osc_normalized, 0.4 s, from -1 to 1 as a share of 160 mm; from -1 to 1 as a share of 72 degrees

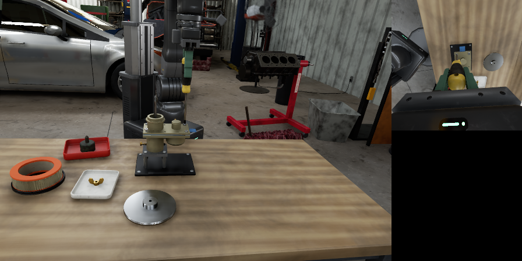R 357 -250 293, 0 0 -100, 74 -68 0, 32. Base. Camera 862 -846 439, -56 73 -39, 77 63 7

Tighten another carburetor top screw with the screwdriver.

[-0.011, 0.011, 0.000, 0.001, -0.003, -0.546, 0.99, 0.000, 0.000, 0.000]
